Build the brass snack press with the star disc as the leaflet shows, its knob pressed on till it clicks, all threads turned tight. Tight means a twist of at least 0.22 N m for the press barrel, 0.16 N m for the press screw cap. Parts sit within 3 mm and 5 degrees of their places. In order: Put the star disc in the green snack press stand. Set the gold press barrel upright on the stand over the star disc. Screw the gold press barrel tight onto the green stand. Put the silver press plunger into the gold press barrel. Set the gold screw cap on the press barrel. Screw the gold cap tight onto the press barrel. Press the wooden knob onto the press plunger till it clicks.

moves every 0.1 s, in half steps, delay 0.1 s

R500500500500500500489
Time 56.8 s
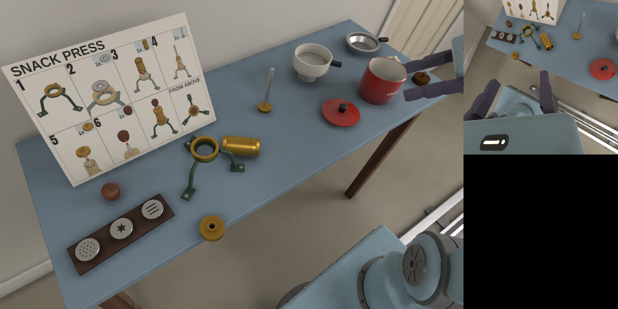C555 R580584351426562526540510591072e592525264

R483504499500498500500
R459510496500496500500
R431514495501492498500
R414518493503490497500
R404520493500490497500
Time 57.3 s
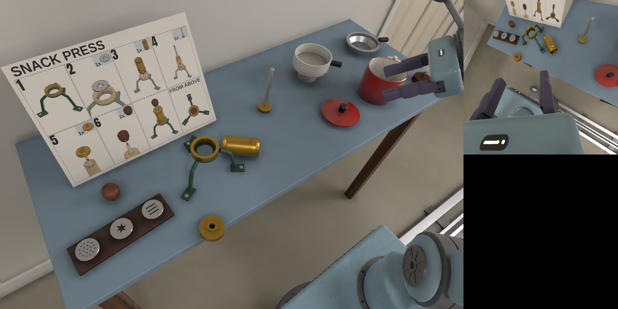C555 R566587350425563523535508593061e592525263

R401520493500488497500
R401520493501488498500
R400522492501488498500
R400522492501488498500
R401522493501490498500
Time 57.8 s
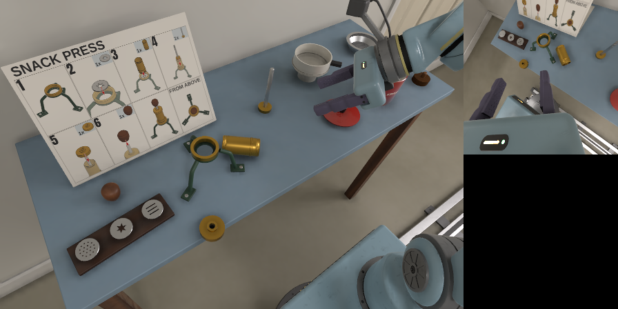C555 R542593348425564515526508596061e591525266

R403526491501490498500
R404530490501488498500
R405534488501488498500
R405538486501488498500
R409544484501488498500
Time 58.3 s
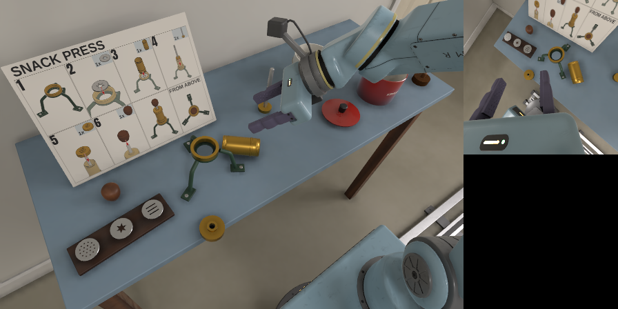C555 R515601345425566508516506599061e591524279

R412548484503488500500
R415552480503488500500
R419554479501488498500
R420558477501488498500
R421564476503488497500e455536598
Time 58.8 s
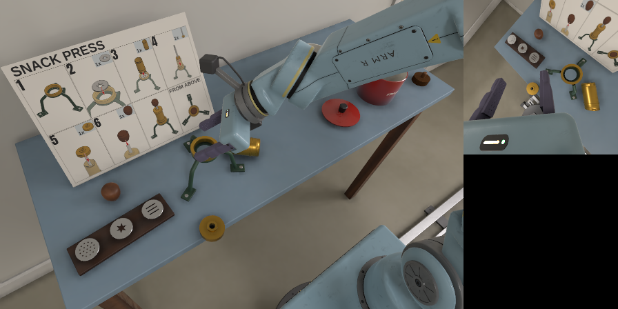C555 R490617338426567500504504600061e582529308

R426568477503488497500e447544594
R430570475501488498500e434544572
R431572473503488500500e417542543
R432572472503490500500
R432572472501490498500
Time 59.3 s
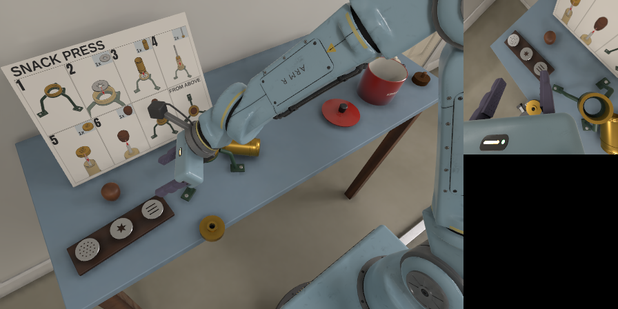C555 R471636331427568494493502600061e562540324

R434572470501488498500
R437570473501488498500
R438568474503490500500
R447558479503492500500
R460544482501494498500
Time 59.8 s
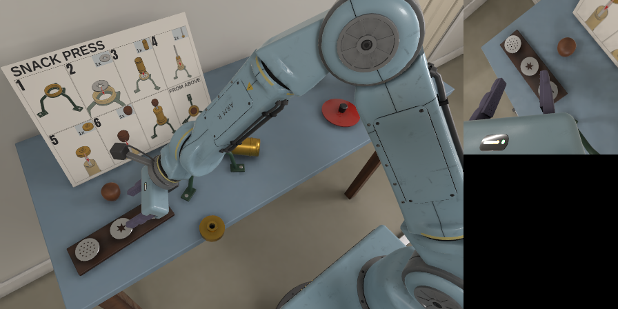C555 R455653324429570488484500599061e543551325

R478524489501496498500
hold
R500500500
hold
hold
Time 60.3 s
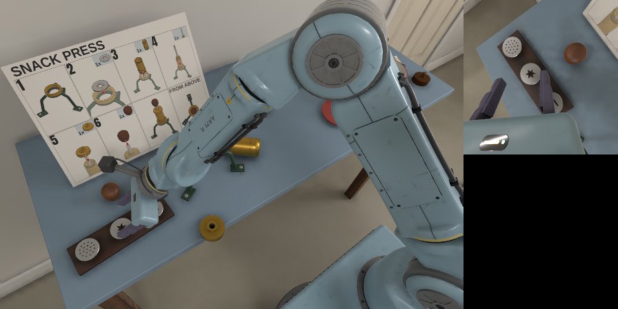C555 R451658322430570487481500598061e536556325

R493512499
R486530498
R481540497
R484538497
R490534494499500502500
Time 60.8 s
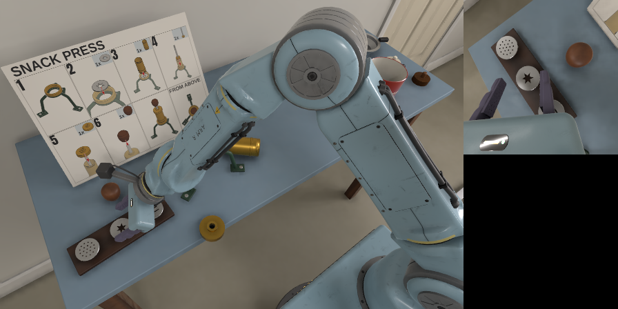C555 R448664322430570487481500598061e532560324

R495530493
R500522494
hold
hold
R500500500500500500479
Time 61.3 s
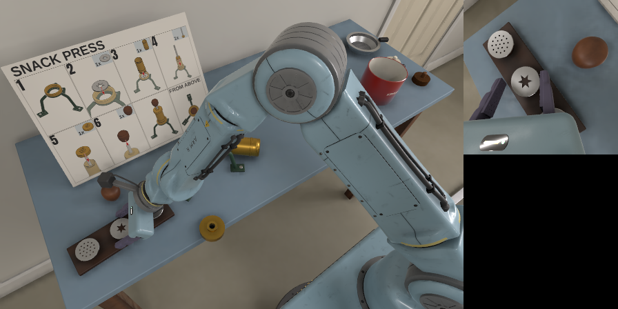C555 R447670321430570486481500598061e527565323

R500500500
hold
hold
hold
hold
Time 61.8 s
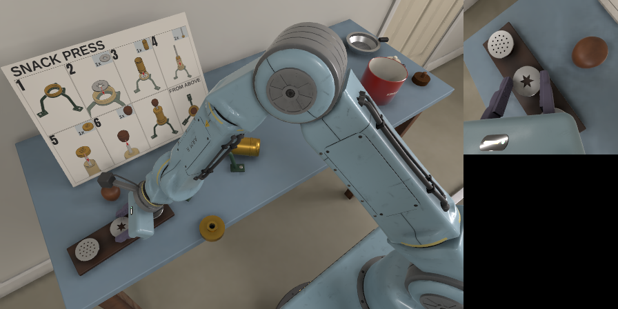C555 R447670321430570486481500598047e527564323

hold
R502484501500500500490
R505458504e531474510
R520440514500504500500e548460511
R537434531500508500500
R553436542500510500500
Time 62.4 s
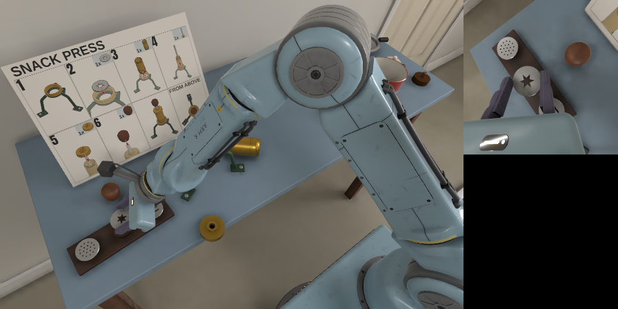C555 R451658324429570489484500599047e536557325

R563444553500512500500
R570458559500514500500
R573468562500514500500
R577476564500514500500e564472514
R578484566500514500500e558478515
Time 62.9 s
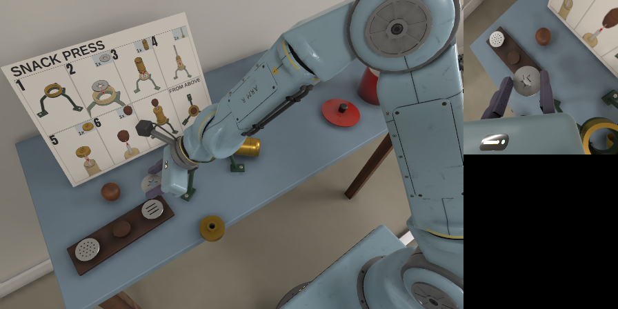C555 R470647340428570498497500600047e554546327

R577492564500514500500e552482513
R578494566501514498500e552486513
R577496564501514498500e552488513
R573494562500514500500
R563496550500510500500
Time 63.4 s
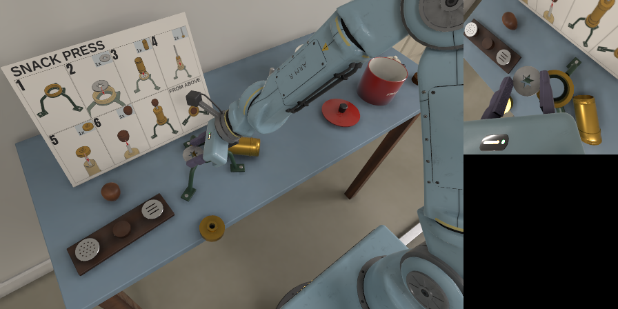C555 R489645356429570507509500600047e566542330

R547498540500508500500
R528498523
R511498509
hold
hold
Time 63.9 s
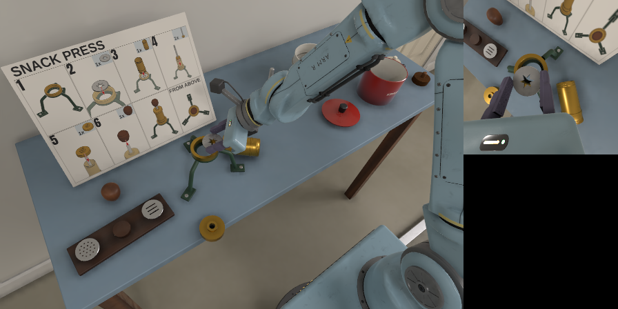C555 R498644363429570510514500599047e573541332

R497502500
R485510503
R471518504
R476522503
R489520501
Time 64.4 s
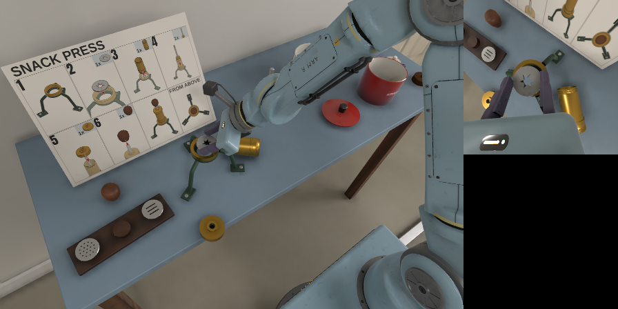C555 R494648364429570510513500599047e569544334

R496512502
R497506500500500500510
hold
hold
hold
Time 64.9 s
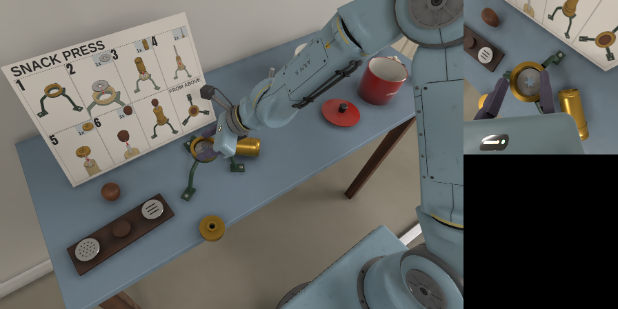C555 R493649364429570510514500599056e567545335

hold
hold
R504476501
R510458501498500499505
R516468500498500493500e544486498
R518488500495500488500e539494507
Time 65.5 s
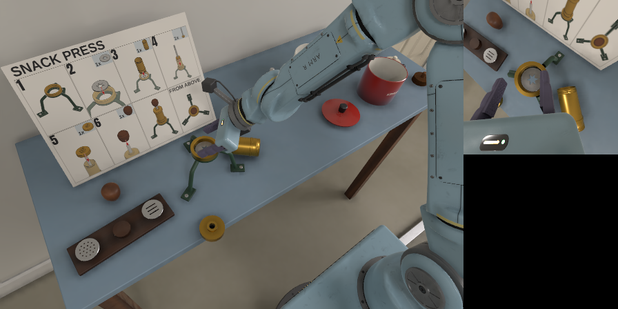C555 R495644364430571509514500599062e571543333

R520496501494500485500e520494498
R520496498496498486500e497488482
R521500500494498485500
R528504500491498479500
R534506503491498474500
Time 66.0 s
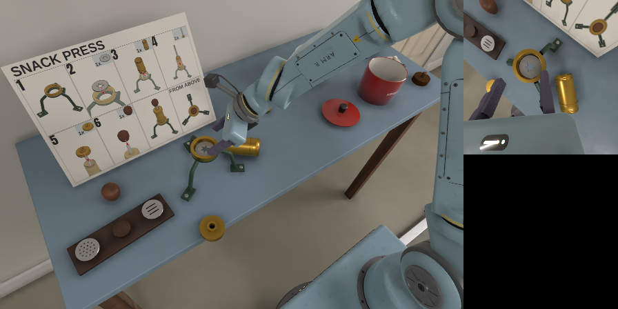C555 R502643364442581504512504599062e572539328

R537506505492498472500
R539512509490498468500
R541518516488496461500
R540522523486494457500
R535526530486494454500
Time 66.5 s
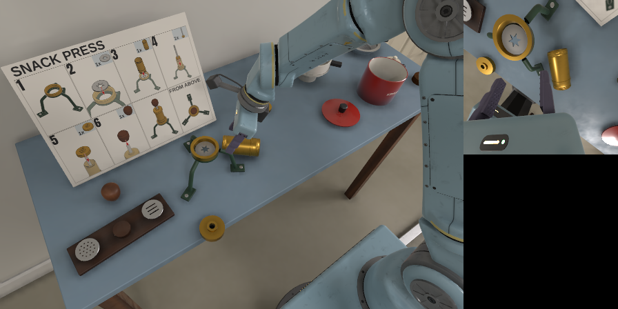C555 R511646367467594495511509599062e563539322

R530528536486494452500
R522530539487492453500
R518534544486492454500
R513536547486490457500
R508530543490490463500
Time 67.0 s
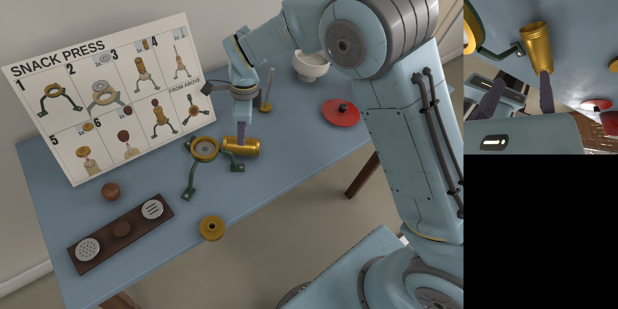C555 R518654378510598481510518598062e546552329

R506524534493494471500
R502514520496496483500
R501508508498498493500
hold
hold
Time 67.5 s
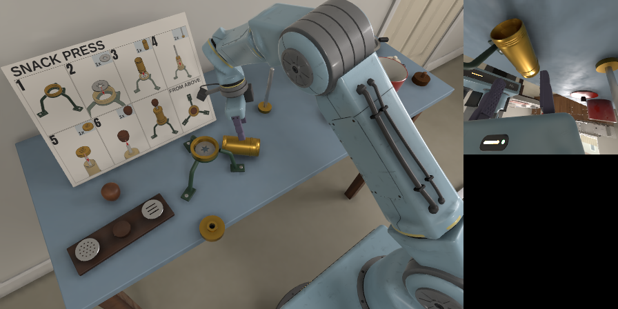C555 R519658384529593477509521597062e537565336

hold
R504524493
R507546485
R507552482
R506544484
R502538486
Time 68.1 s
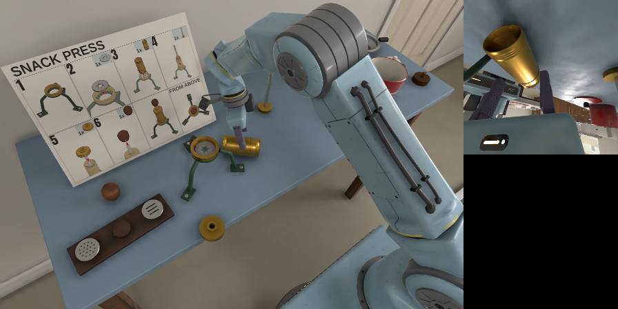C555 R520666382529593478509521597062e535567336

R499532489
R499518492
hold
hold
hold
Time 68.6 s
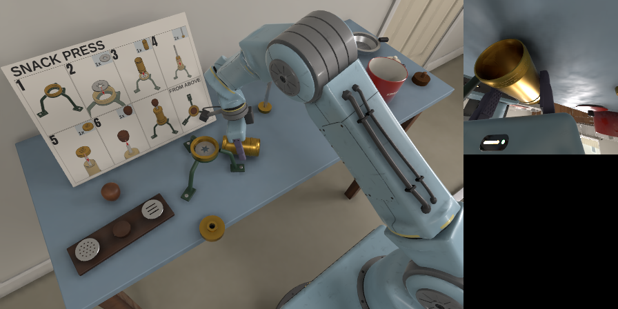C555 R520672379529593478509521597062e533569337

R500500500498500499480
hold
hold
hold
hold
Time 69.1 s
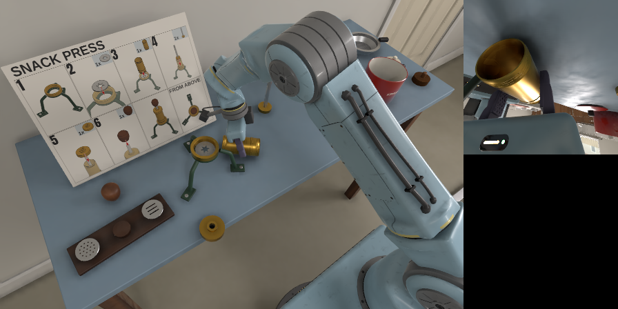C555 R520672379529593477509521597049e533569337

hold
R500496500
R499474502500500500490
R496446502500498503500
R489432501503500513500
R480434499505500522500
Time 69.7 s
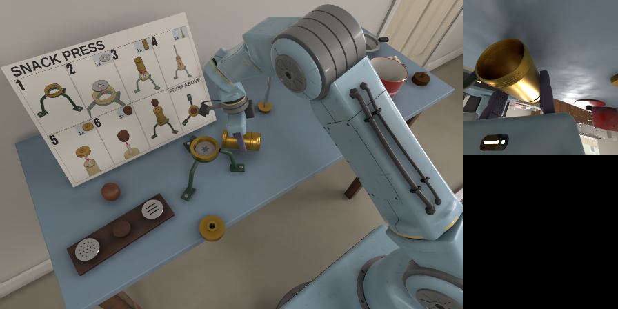C555 R520665379528594478508521598049e534566335

R472438500507500535500
R466440500508500546500
R464446499509498552500
R464448496507498553500
R465454492505496554500
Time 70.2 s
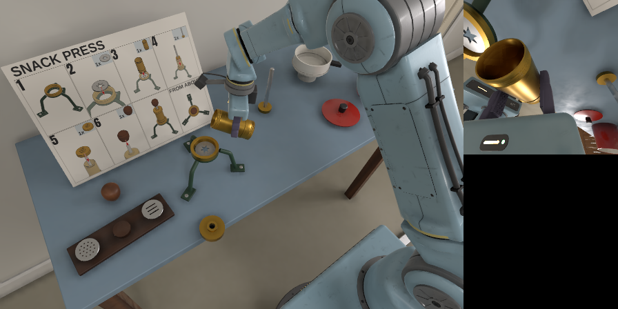C555 R510649379485598486500514599049e552549330

R466458490505496554500
R472462487505496554500
R474466484502494554500
R477468478502494554500e579494530
R476470472502494554500
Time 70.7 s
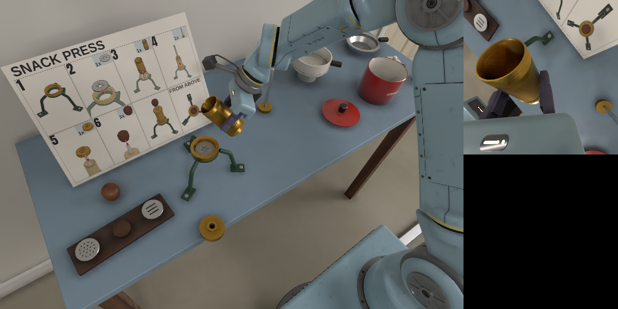C555 R503640375445582488491509599049e567543332

R480476462499492554500
R482484456499490554500
R487494453497492553500
R493500452497492547500
R498504459496492539500
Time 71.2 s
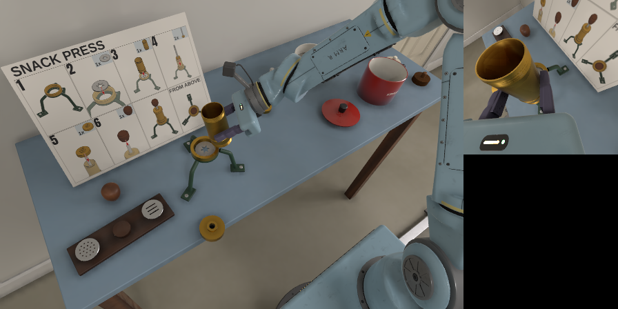C555 R498636364414547483482503598049e586547344

R500504469497494529500
R500502484497498516500
hold
hold
R501498498
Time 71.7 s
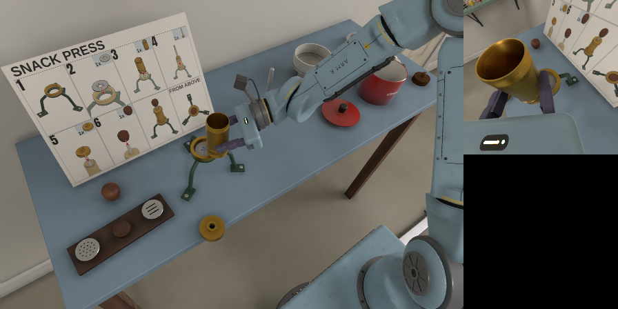C555 R498637359407531480479500598049e591555352

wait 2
R484502510500500500500
R469504518
R465508520
R473508517
R484510510
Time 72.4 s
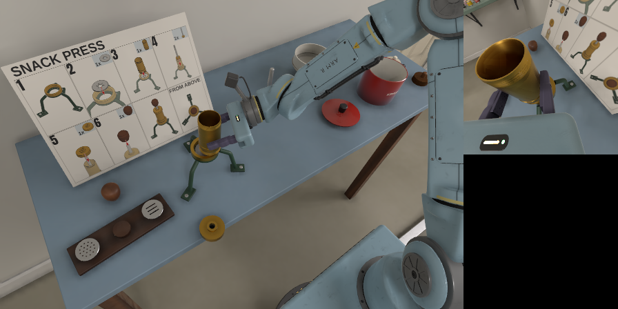C555 R493638362407531479478500598049e588557354

R495512503
R499510502
R500508500
hold
hold
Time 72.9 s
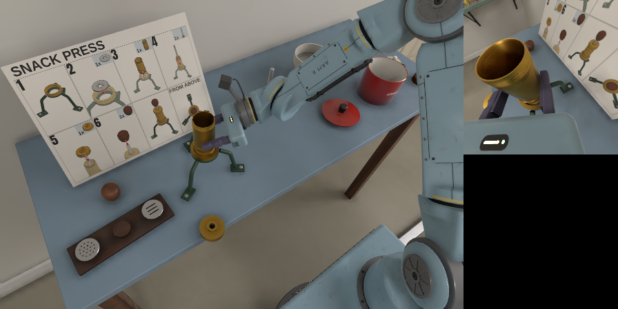C555 R490641363407531480479500598049e586560357

R500500497502500501519
hold
hold
hold
R500500497500498497500
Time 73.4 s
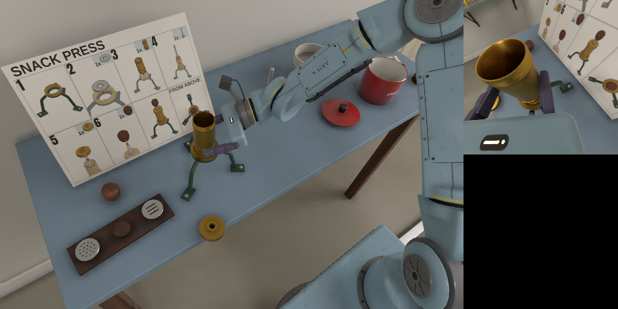C555 R490641363407531480479500598068e586561357

R498496499503494487500
R496490502506488474500
R493484505510484464500
R494484508513482456500
R493486505516476456500
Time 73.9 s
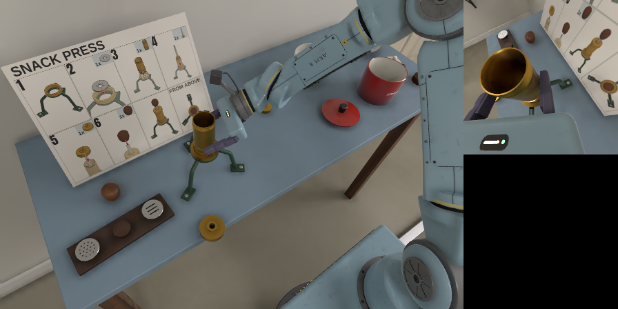C555 R489639364418551474469500595068e577551346

R493490499517472462500
R494494495519466461500
R494494492522460461500
R492494491525454464500
R493496489528448466500
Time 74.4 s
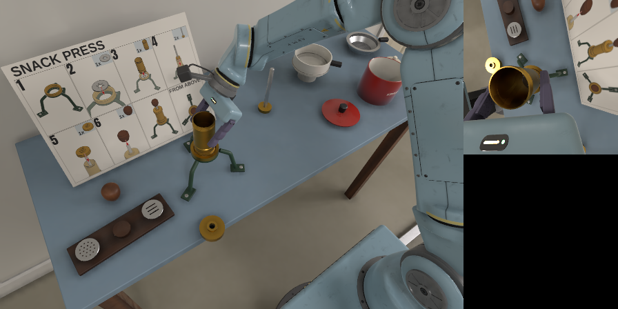C555 R488636364449579466444499583068e564548337

R493498486534440469500
R491498482537432471500
R491496479541422477500
R494494476543412484500
R498496475538404492500
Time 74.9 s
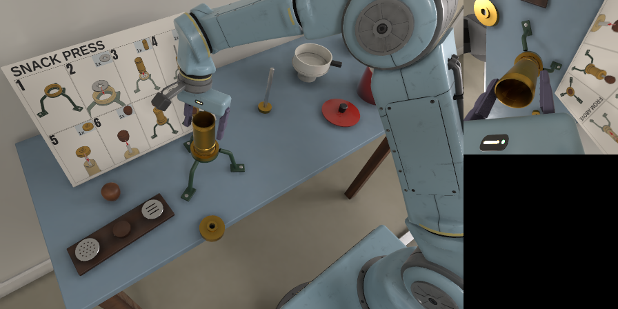C555 R486635360491597479407499536068e551548328

R503498471533396499500
R509500471520392501500
R514500470507390501500
R519502474503390500500
R524502478501390498500e534490516
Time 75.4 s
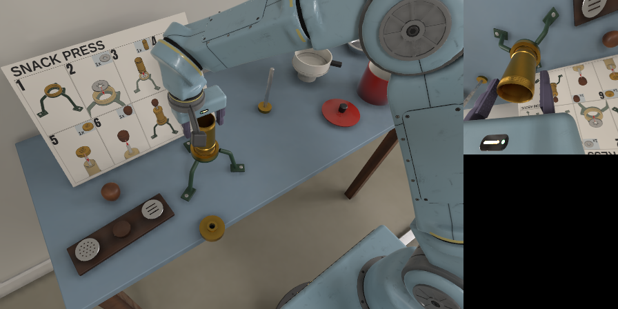C555 R487634353500600500419500442068e553544322

R527502483501390498500e537494521
R532502493498392499500e537494518
R532500496498394499500e536496517
R531500503501394498500e534498521
R529502509501396498500
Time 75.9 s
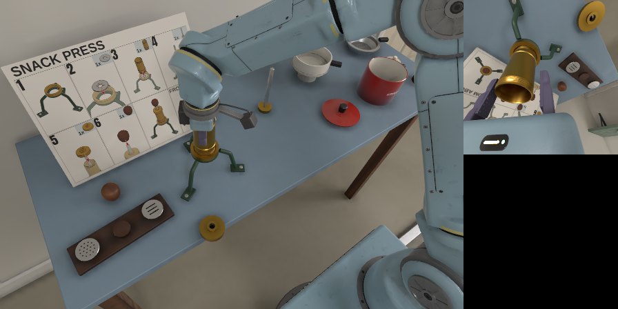C555 R495634349500600500508500400068e562542326

R527502515501396498500
R523504519500398500500
R519502524498400499500
R514500527500398497500
R508500528501400498500
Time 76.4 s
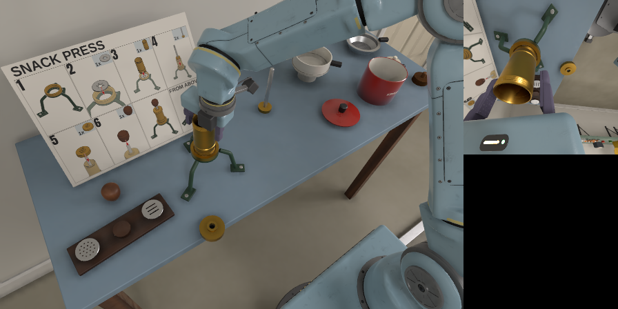C555 R502635353500600500587500451068e570543334

R504502527500406500500
R501502524500424500500
R496502517500446500500
R496500507500472500500
hold
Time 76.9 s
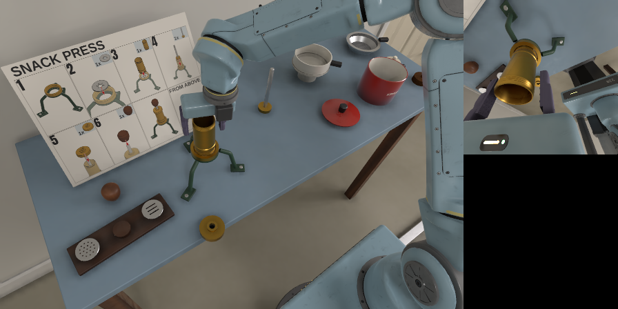C555 R502635360500600501596500526068e574548341

hold
R493500499500500500493
R487500500498500499473
R490502499
R496502499
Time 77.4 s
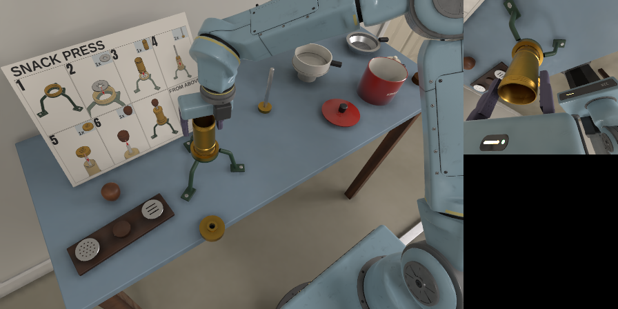C555 R500635360500600500595500530054e572549342

R500500500
R501500498500504500500
R502500494500530500500
R503500487500560500500e496490486
R501500483500582500500
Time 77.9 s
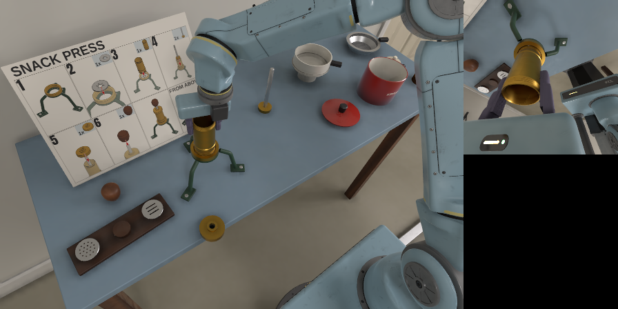C555 R500635359500600500599500514050e572548341

R498500480500594500500
R494500479500600500500
R490500481500602500500
R486500483502604501500
R483500486502602501500
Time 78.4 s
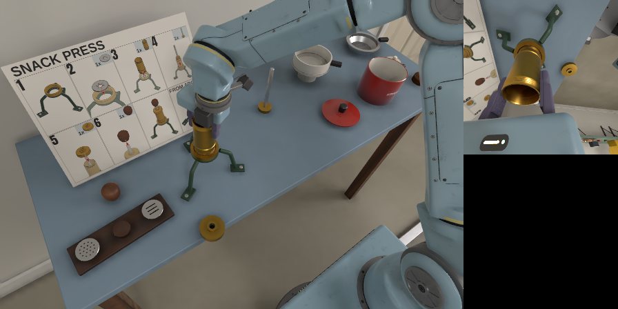C555 R499635354500600500578499438050e567544334

R481500489502604501500
R480500493502604501500
R478500498502604501500
R477500502502608501500
R478500508502612501500e473504485
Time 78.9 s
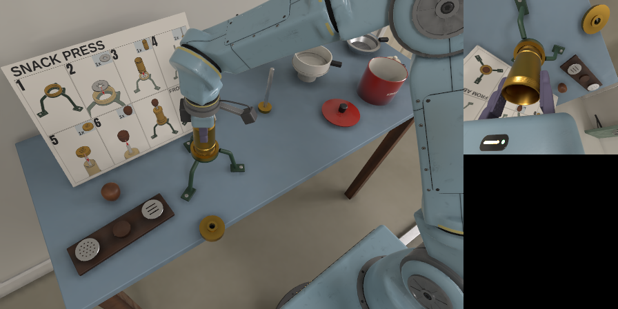C555 R494635352501600500492500400050e560543327

R480500512502614501500
R484500516502612501500
R486500520502614501500
R492500522502616501500
R496500523502618501500
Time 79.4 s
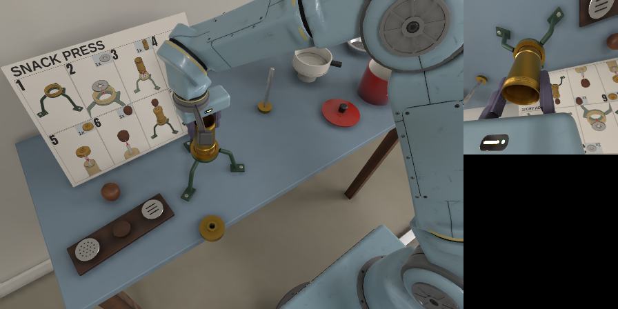C555 R488636356501600500409500458050e552544323

R502500525500618500500
R508500525500620500500
R512500520502616501500
R517500517502616501500
R521500512502616501500e496496483
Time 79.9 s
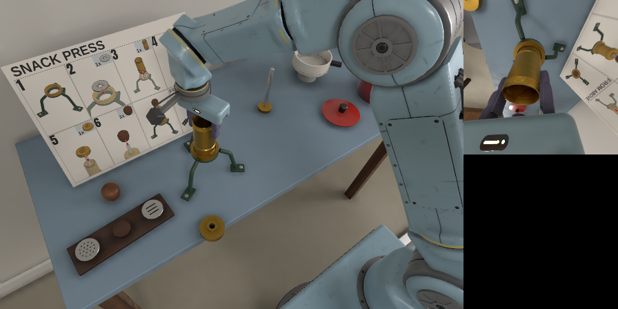C555 R490636363501600500430501571050e546545317

R524500509502616501500
R526500503502618501500
R523500498502604501500
R517500496502584501511
R511500496502550501500
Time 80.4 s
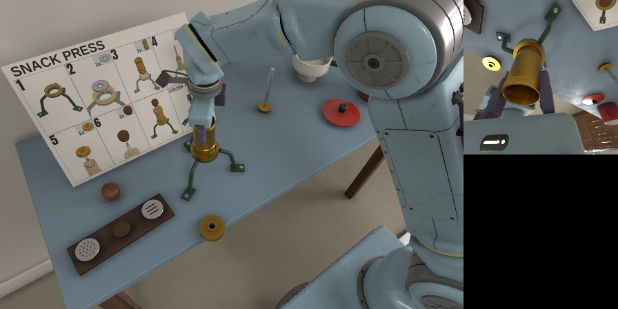C555 R495636364501600500519500598050e544544313

R504500498502518501500
hold
R500500500
R496500505500478500500
R491500511500450500500
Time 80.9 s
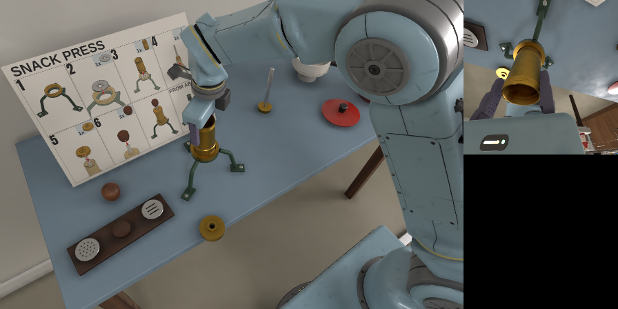C555 R497636364500600500540500591061e544544311

R483500511500420500500
R475500505501396498500
R470500496501384498500
R471500488498384499500
R476500482498384499500
